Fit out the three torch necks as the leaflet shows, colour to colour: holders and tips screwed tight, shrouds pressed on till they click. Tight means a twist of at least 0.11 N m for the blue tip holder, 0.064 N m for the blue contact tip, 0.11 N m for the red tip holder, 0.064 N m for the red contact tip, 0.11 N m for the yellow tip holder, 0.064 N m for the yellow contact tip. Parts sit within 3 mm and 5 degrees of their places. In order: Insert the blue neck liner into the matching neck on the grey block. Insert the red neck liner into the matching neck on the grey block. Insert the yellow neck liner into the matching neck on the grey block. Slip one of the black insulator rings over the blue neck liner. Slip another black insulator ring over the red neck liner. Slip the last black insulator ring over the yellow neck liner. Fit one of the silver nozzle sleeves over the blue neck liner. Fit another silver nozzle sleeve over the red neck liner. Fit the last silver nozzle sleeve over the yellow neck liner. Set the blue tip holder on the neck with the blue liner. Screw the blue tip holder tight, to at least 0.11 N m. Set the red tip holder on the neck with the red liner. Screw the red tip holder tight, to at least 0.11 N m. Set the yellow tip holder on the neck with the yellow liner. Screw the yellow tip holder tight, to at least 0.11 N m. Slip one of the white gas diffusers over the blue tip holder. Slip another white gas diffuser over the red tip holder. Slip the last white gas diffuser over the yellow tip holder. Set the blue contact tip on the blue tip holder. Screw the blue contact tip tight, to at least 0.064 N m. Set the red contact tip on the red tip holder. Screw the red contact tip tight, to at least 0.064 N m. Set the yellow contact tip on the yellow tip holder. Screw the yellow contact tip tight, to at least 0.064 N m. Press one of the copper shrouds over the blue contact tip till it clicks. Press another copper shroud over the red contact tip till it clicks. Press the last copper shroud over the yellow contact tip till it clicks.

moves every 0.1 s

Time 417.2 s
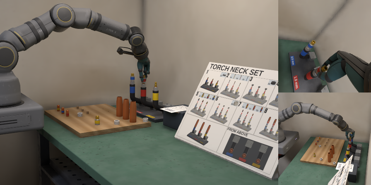C511 R503563651500600503547498588007t513526604i513553605m506537553e427499588

Rt497496500i503504500m500500503
Rt492499500i508501500
Rt488503500i511497500m500500502
Rt489506500i511494500m500500502
Rt495507500i505493500
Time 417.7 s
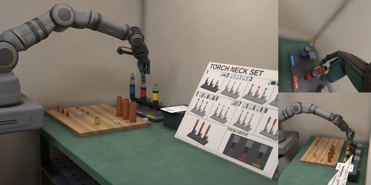C511 R503562651500600503547498588008t502525604i524554605m506537557e427499588

Rt503510500i499491499
Rt509512499i494488497m500500501
Rt511508499i494490497
hold
Ri495492497
